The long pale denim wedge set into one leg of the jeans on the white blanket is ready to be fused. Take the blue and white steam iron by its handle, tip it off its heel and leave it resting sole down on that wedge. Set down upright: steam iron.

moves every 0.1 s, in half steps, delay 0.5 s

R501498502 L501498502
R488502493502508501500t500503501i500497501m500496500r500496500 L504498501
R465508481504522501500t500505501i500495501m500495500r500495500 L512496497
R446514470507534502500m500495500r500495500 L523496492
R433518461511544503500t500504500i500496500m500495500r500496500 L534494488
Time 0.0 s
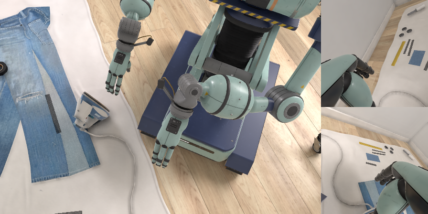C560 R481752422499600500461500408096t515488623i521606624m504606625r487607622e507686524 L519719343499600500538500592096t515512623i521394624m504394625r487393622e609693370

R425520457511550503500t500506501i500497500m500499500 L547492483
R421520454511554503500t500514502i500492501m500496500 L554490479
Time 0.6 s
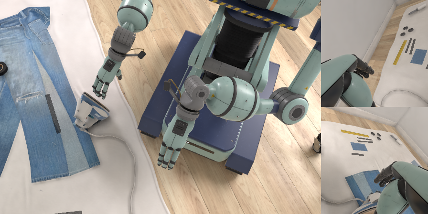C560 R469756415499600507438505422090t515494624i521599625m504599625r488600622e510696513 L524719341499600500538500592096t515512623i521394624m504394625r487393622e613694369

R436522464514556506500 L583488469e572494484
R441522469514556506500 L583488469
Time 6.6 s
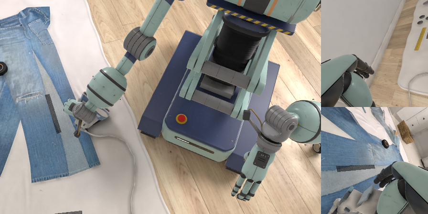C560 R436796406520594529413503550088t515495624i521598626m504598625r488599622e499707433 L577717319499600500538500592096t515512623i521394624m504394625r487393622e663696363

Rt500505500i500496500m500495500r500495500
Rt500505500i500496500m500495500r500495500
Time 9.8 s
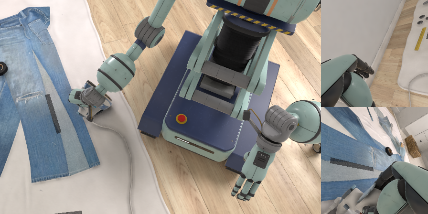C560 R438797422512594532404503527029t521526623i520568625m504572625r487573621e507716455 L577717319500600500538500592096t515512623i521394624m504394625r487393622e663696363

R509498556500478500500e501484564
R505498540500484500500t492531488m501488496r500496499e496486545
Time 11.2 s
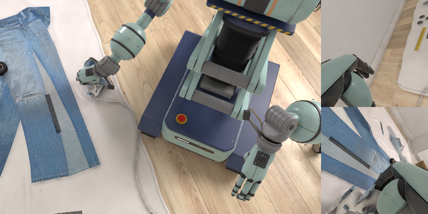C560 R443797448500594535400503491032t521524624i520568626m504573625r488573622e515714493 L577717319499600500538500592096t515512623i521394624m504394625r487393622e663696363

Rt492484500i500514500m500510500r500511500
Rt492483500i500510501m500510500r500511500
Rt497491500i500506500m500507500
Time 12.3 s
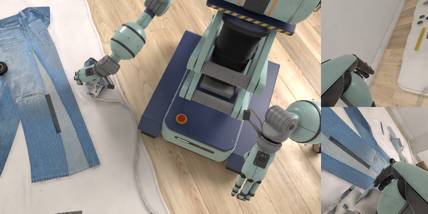C560 R443796448499594535401503490069t515504625i521588625m504589626r487590622e515714494 L577717319499600500538500592096t515512623i521394624m504394625r487393622e663696363

R503516458536480496500
R509522464536468494500
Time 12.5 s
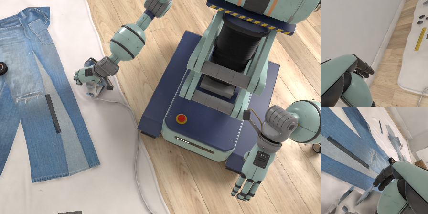C560 R442796447501593536400502495069t515505625i521589625m504589626r487589622e515714492 L577717319499600500538500592096t515512623i521394624m504394625r487393622e663696363

R510522470533466493500
R514522475531464491500
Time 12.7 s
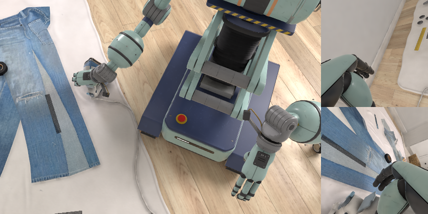C560 R441796443503591542400501504068t515505625i521589625m504589626r487589622e514716485 L577717319499600500538500592096t515512623i521394624m504394625r487393622e663696363

R517522479531462491500
R520522484528460490500
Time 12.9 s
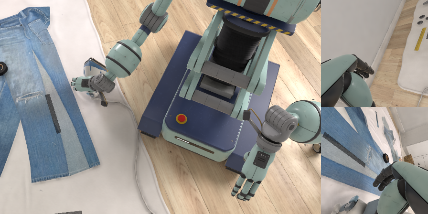C560 R441796439503584554400502502068t515505625i521589625m504589626r487589622e511718475 L577717319499600500538500592096t515512623i521394624m504394625r487393622e663696363

R522520490524460489500
R521518494521460488500
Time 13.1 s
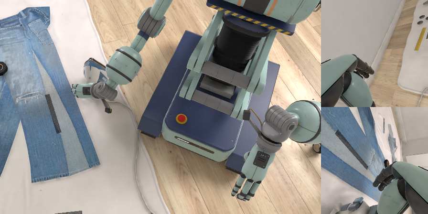C560 R441799436497577564401505491068t515505625i521589625m504589626r487589622e509718469 L577717319499600500538500592096t515512623i521394624m504394625r487393622e663696363

R524518497521460488500
R525516499521460488500
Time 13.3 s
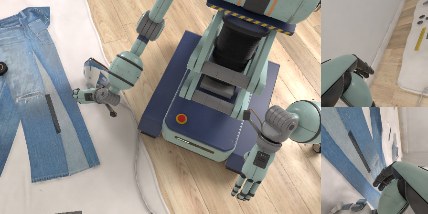C560 R442801434491569572403510479068t515505625i521589625m504589626r487589622e508717464 L577717319499600500538500592096t515512623i521394624m504394625r487393622e663696363

R523514502521460488500
R522514504523460487500
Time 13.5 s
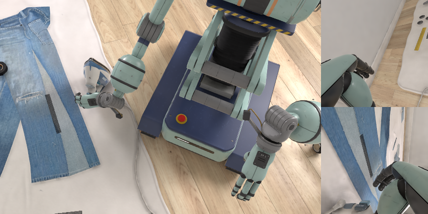C560 R444803432482562577407516466068t515505625i521589625m504589626r487589622e508717462 L577717319499600500538500592096t515512623i521394624m504394625r487393622e663696363

R520512505524460489500
R519510507524462489500
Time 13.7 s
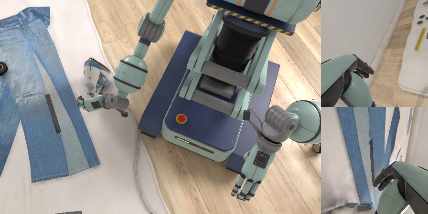C560 R446805431474556578414523455068t515505625i521589625m504589626r487589622e508718462 L577717319499600500538500592096t515512623i521394624m504394625r487393622e663696363

R515508508524464491500
R512506507523468494500
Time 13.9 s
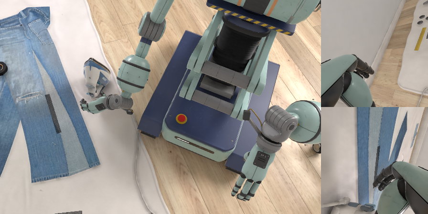C560 R448807431464551578423531445068t515505625i521589625m504589626r487589622e509718464 L577717319499600500538500592096t515512623i521394624m504394625r487393622e663696363

R511504509523472494500
R507502510521476494500
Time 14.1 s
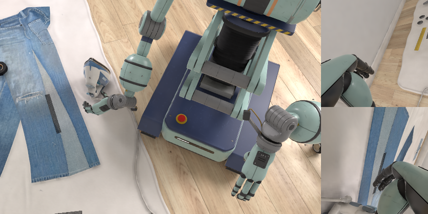C560 R450808431455546577433539437068t515505625i521589625m504589626r487589622e510718466 L577717319499600500538500592096t515512623i521394624m504394625r487393622e663696363

R507502509517478495500
R506502507513482496500
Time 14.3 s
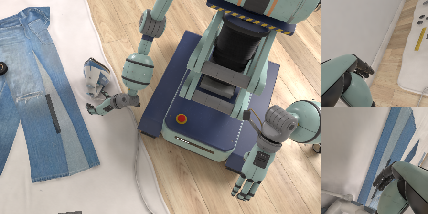C560 R451809432446541574443548433068t515505625i521589625m504589626r487589622e510718468 L577717319499600500538500592096t515512623i521394624m504394625r487393622e663696363

R505500505512486497500
R503500503508492500500
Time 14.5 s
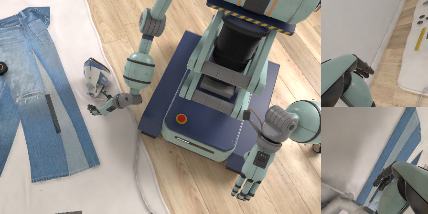C560 R452810432439535571452555431068t515505625i521589625m504589626r487589622e510718469 L577717319499600500538500592096t515512623i521394624m504394625r487393622e663696363

hold
R500498500
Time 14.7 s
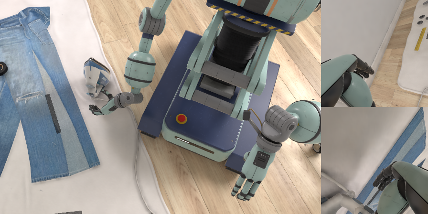C560 R453810433434531568459561432068t515505625i521589625m504589626r487589622e509718470 L577717319499600500538500592096t515512623i521394624m504394625r487393622e663696363

hold
hold
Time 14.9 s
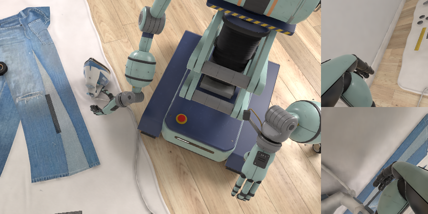C560 R453810434430529565464565433068t515505625i521589625m504589626r487589622e509717471 L577717319499600500538500592096t515512623i521394624m504394625r487393622e663696363

hold
R497514513497496497500t500501500i500496501m500497500r500497500
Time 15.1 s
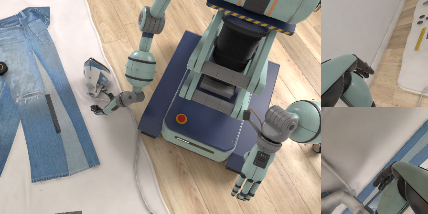C560 R453810434428527564466566434068t515505625i521589625m504589626r487589622e509717472 L577717319499600500538500592096t515512623i521394624m504394625r487393622e663696363

R492530525498492494500t500505500i500494501m500495500r500495500
R486542537498488494500t500508500i500495500m500495500r500495500
R480546539498486494500t500503500m500495500r500495500
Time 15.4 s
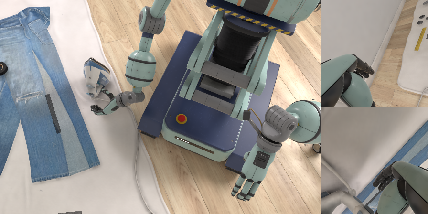C560 R453810434428527564466566434068t515505625i521589625m504589626r487589622e509717471 L577717319499600500538500592096t515512623i521394624m504394625r487393622e663696363

R472540541498490494500t500502500i500497500m500495500r500495500
R467530536t500503500i500497500
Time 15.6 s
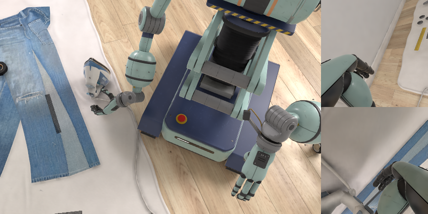C560 R453810434428528564466566433068t515505625i521588625m504588626r487589622e509717471 L577717319499600500538500592096t515512623i521394624m504394625r487393622e663696363

R465518531498498499500
R470512525t500500499
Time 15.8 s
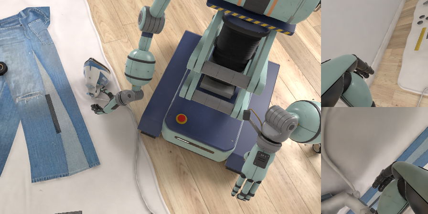C560 R452815437427529561470567432061t515508625i521584626m504585626r487586622e509717472 L577717319499600500538500592096t515512623i521394624m504394625r487393622e663696363

R475508522t500505499i500496499m500498499
R482506516500500500500t500501500i501499500m500500499
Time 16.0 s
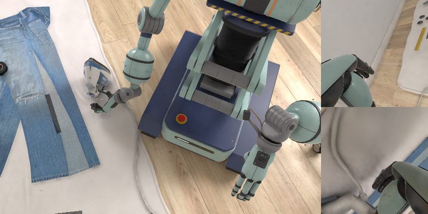C560 R450820441424531557475567430056t515511625i521583625m504582626r488583622e508717471 L577717319499600500538500592096t515512623i521394624m504394625r487393622e663696363

R490502509m500501500
R497498503
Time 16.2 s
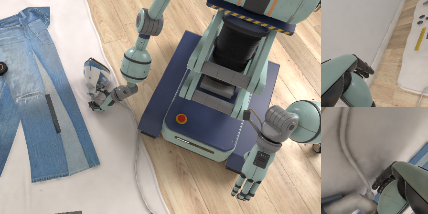C560 R446823445424532557476567430052t515513625i521580626m504580626r488580622e507717468 L577717319499600500538500592096t515512623i521394624m504394625r487393622e663696363

Ri500501500
hold
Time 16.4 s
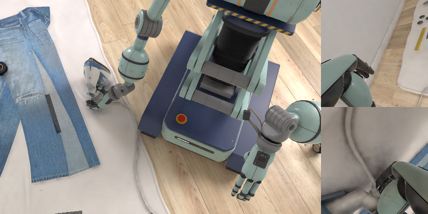C560 R443824447424532556476567429051t515513624i520580625m504579626r488580622e506717466 L577717319499600500538500592096t515512623i521394624m504394625r487393622e663696363

hold
hold
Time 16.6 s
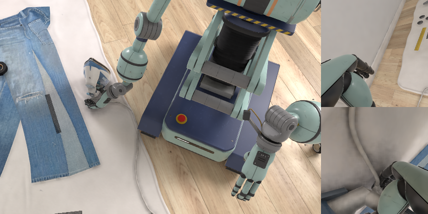C560 R441825449424532556476567429048t515515624i521578625m504579625r488580622e505717463 L577717319499600500538500592096t515512623i521394624m504394625r487393622e663696363

hold
R502494499
hold
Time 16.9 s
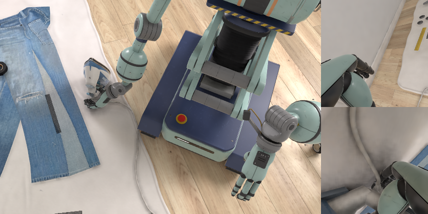C560 R441825449424532556477567429050t515514625i521579625m504580625r488580622e505716462 L577717319499600500538500592096t515512623i521394624m504394625r487393622e663696363

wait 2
R501496502t500502500i500498500m500498500r500498500
Rt500505500i500495500m500495500r500495500
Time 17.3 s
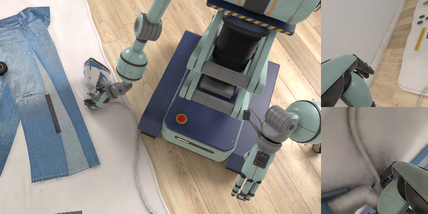C560 R441825449424532556477567429050t515514625i521579625m504580625r488580622e505716462 L577717319499600500538500592096t515512623i521394624m504394625r487393622e663696363

Rm500495500r500495500
Rt500505500i500495500m500495500r500495500
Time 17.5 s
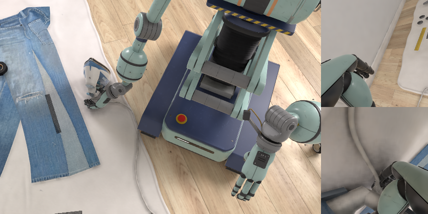C560 R441825449424532556476567429050t515514625i521579625m504580625r488580622e505716462 L577717319499600500538500592096t515512623i521394624m504394625r487393622e663696363

Rt500505500i500495500m500495500r500495500
Ri500495500m500495500r500495500
Rt500505500i500495500m500495500r500495500
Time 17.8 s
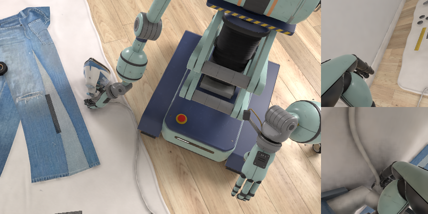C560 R441825449424532556476567429048t515515625i521578625m504579625r488579622e505716462 L577717319499600500538500592096t515512623i521394624m504394625r487393622e663696363

Rt500505500i500495500m500495500r500495500
Rt500505500i500499500m500495500r500495500
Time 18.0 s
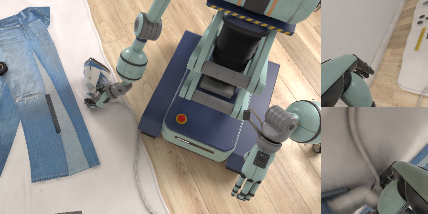C560 R441825449424532556477567429041t515519625i521575625m504575625r488575622e505716462 L577717319499600500538500592096t515512623i521394624m504394625r487393622e663696363

Rt500500499m500495500r500495500
Rm500495500r500495500
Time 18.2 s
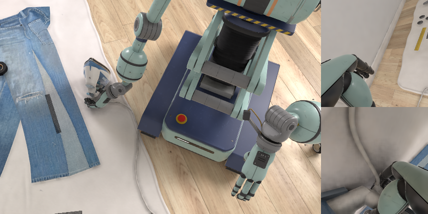C560 R441825449424532556477567429035t515522625i521572625m504572625r488572622e505716462 L577717319499600500538500592096t515512623i521394624m504394625r487393622e663696363

Rm500495500r500495500
Rm500495500r500495500
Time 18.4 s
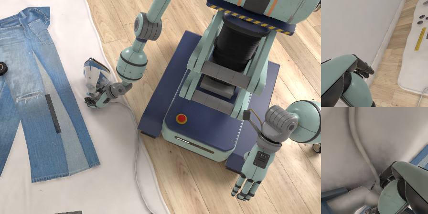C560 R441825449424532556477567429030t515524625i521570626m504569625r488569622e505716462 L577717319499600500538500592096t515512623i521394624m504394625r487393622e663696363

Rt500499501m500495500r500495500
Rm500495500r500495500
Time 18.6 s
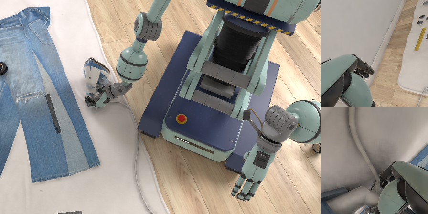C560 R441825449424532556476567429027t515525625i521570626m504565625r488566622e505716462 L577717319499600500538500592096t515512623i521394624m504394625r487393622e663696363

Rm500495500r500495500
Rm500495500r500495500
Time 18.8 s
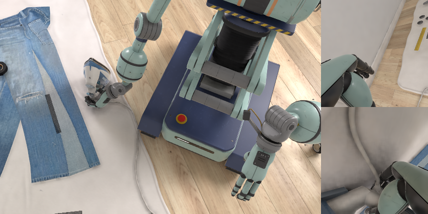C560 R441825449424532556477567429027t515524624i521570626m504562625r488562622e505716462 L577717319499600500538500592096t515512623i521394624m504394625r487393622e663696363

Rt500509498i499495499m500498499r500501500
Rt502522494i499488497m500496497
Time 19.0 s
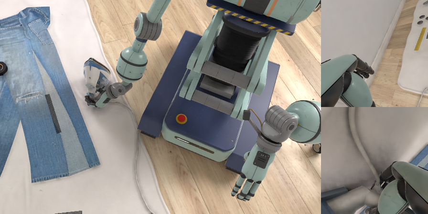C560 R441825449424532556477567429025t515524624i521570626m504559625r488559622e505716462 L577717319499600500538500592096t515512623i521394624m504394625r487393622e663696363

Rt502527491i499485496m501494496
Ri500485496
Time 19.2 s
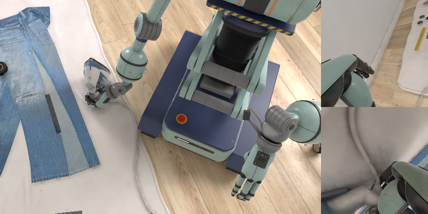C560 R441825449424532556477567429025t515523625i521570626m504556626r488556622e505716462 L577717319499600500538500592096t515512623i521394624m504394625r487393622e663696363

R501490502497498505500t502524492i500485496m501494497
R500484506495498512500t502526491i499483495m500493497
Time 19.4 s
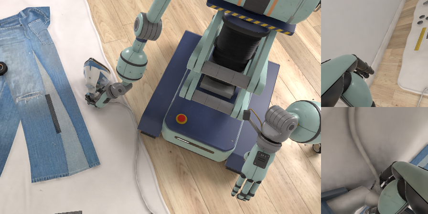C560 R441825449424532556476567429023t515523625i521570626m504554626r488553622e505716462 L577717319499600500538500592096t515512623i521394624m504394625r487393622e663696363

R497476513492496517500t502528490i498480494m500492497
R495470518489496522500t502527489i498478493m500492497
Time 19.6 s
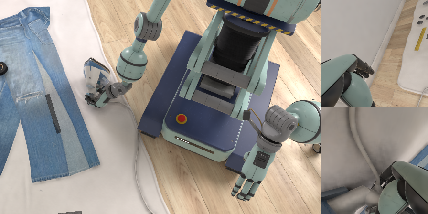C560 R440825449424532556476567430017t515528624i521568625m504553624r488556622e505716462 L577717319499600500538500592096t515512623i521394624m504394625r487393622e663696363

R492466525487496529500m501495498
R495464528486496531500
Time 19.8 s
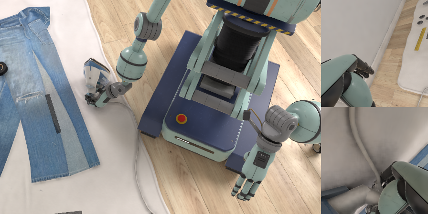C560 R440825449424532556476567429015t516530623i522567625m504552624r488556622e505716463 L577717319499600500538500592096t515512623i521394624m504394625r487393622e663696363

R495464533486500533500
R493462535484504533500
